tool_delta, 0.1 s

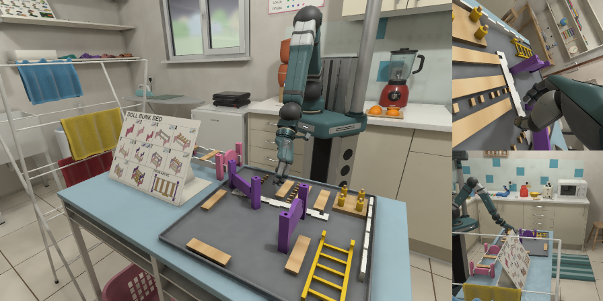R 158 387 695, -30 95 -1, -12 -5 -99, 36, tips 15 21 124, 21 72 125, 4 72 126. Base. Camera 462, -2 37 93, 100 4 0

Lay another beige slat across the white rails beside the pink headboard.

R506492503503511513499t500500500i500500500m500500500 B500500500
